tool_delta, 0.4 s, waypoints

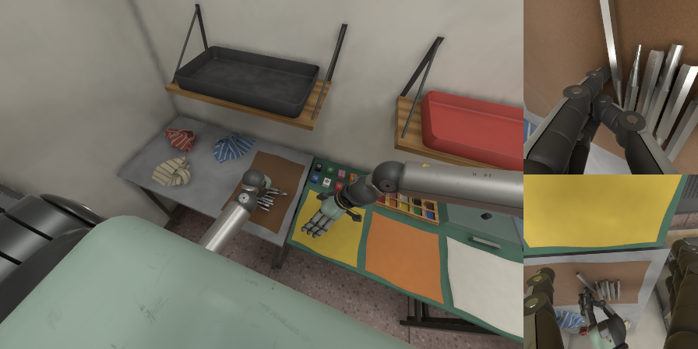R 196 650 287, -32 94 13, -39 0 -92, 126, tips 0 -75 145, 23 74 147, 0 74 147, -23 74 147. L 10 734 440, 16 91 39, -36 42 -83, 0, tips 0 -25 136, 23 -10 156, 0 -33 156, -23 -9 155. Base. Head 23 54. Camera 758, 0 81 58, 100 0 0

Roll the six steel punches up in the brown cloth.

R500500500 L500504499500500500500t500493494i500500500m500511499r500500500 B500500500 E499500
